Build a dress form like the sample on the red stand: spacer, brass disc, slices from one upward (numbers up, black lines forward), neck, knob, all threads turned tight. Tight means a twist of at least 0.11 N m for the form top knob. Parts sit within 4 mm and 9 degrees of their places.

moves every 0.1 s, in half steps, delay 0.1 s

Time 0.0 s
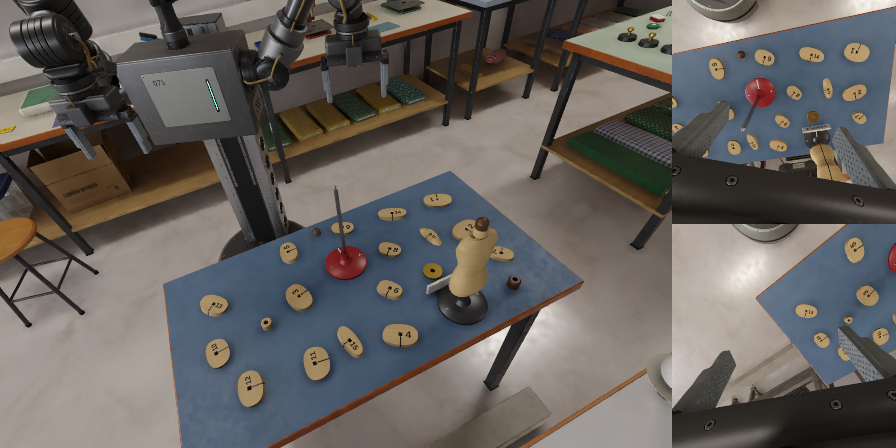C545 R376594405500600500600500501110e336526468 L501595441500600500600500501110e494526505

hold
R500494500 L500494500
R500482500e500482500 L500482500e500482500
R500466500e500464500 L500464500e502464500
R498450502e500452500 L498450502e500452500
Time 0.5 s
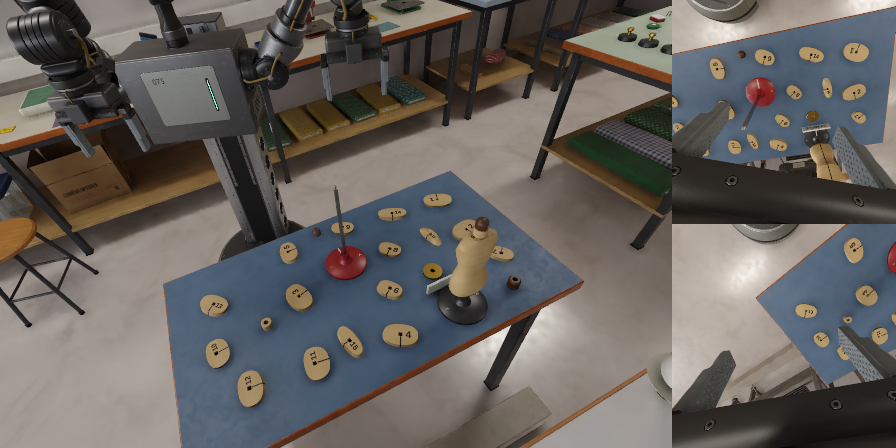C545 R377591405500600500600500501110e336525469 L501592441500600500600500501110e493524505

R498442502e502452502 L498442502e492448500
R500446500e502454502 L500446500e494450500
R500454500e502456502 L500452500e498454500
R500458500e500456500 L500458500e502458500
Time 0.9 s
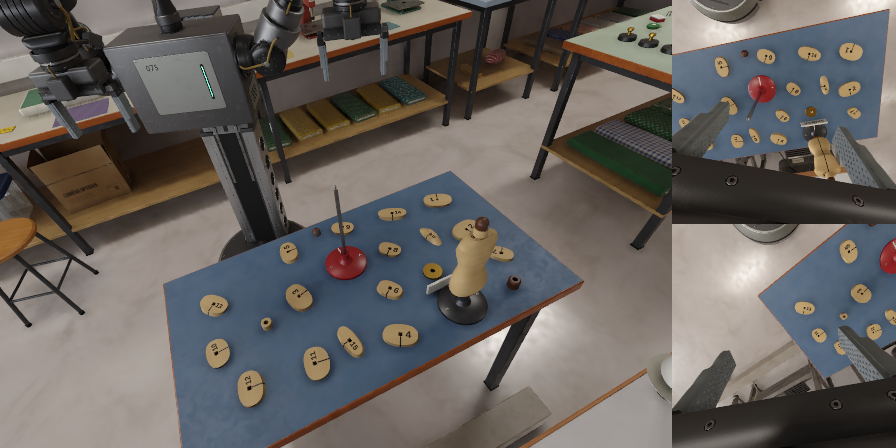C545 R376580405500600500600500501110e337516469 L501581441500600500600500501110e492514505

R500458500e498456500 L500460500e502458500
R500468500e496458496 L500468500e508462500
R498482500e496472496 Le508476500
hold
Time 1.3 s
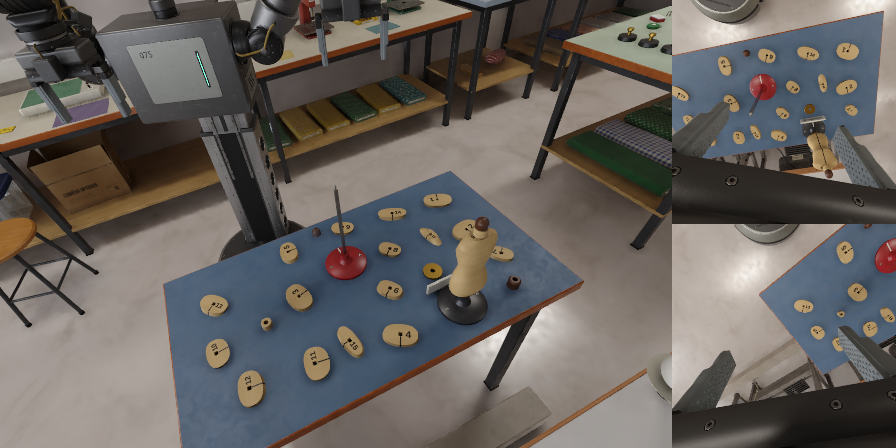C545 R376573405500600500600500501110e336507469 L501574441500600500600500501110e493506505

L500500500
hold
hold
hold
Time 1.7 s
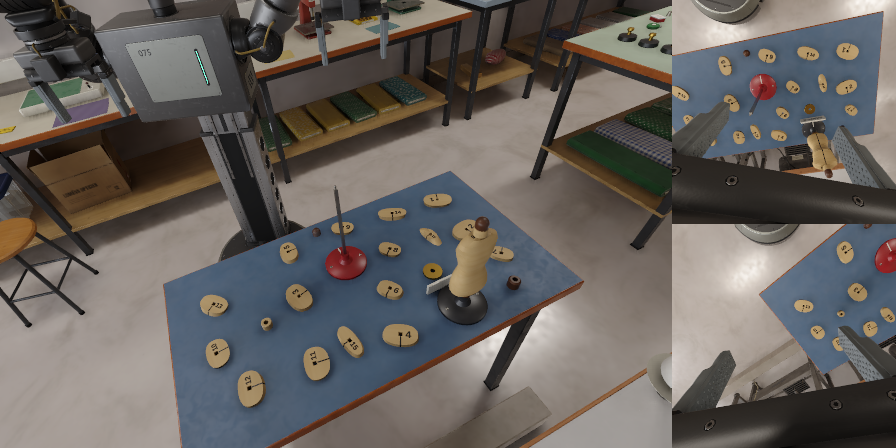C545 R376573405500600500600500501110e336505468 L501574441500600500600500501110e494505506

B500500503
B500500514
B500500530
R506500502 B500500546
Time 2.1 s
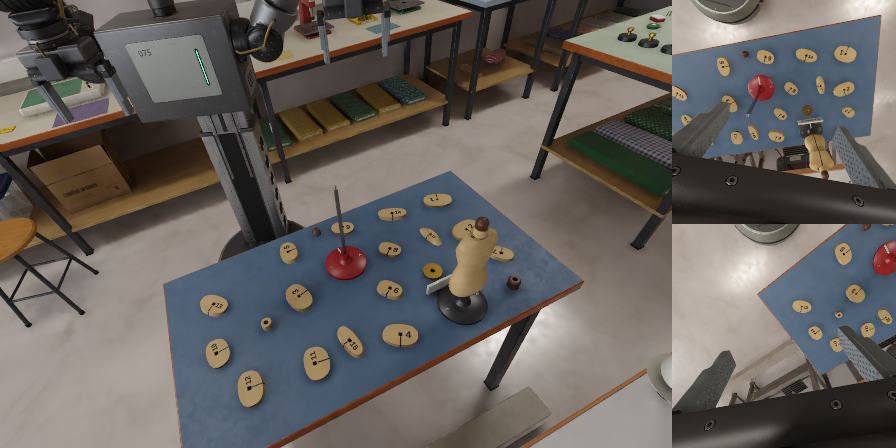C545 R379573405500600500600500504110e337505468 L503573445500600500600500504110e494504507

L506500506 B500500558
B500500566
B500500570
B500500568
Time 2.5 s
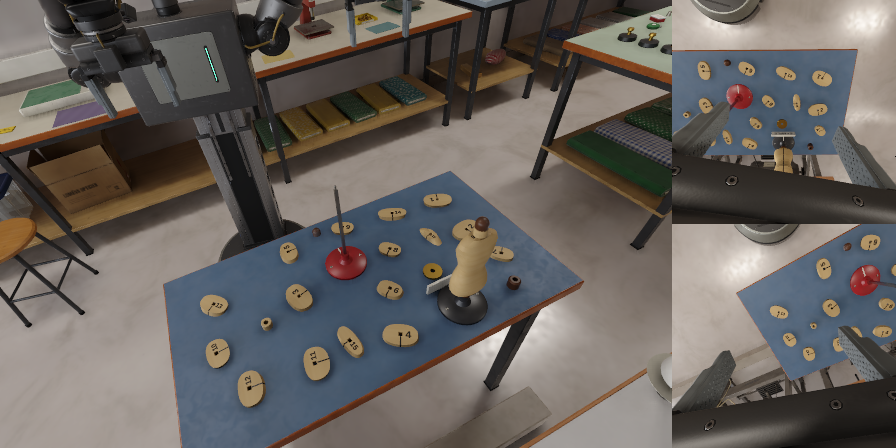C545 R404573408500600500598500521110e349505463 L518574469500600500598500522110e497504527

B500500562
B500500553
B500500539
L498500498 B500500524
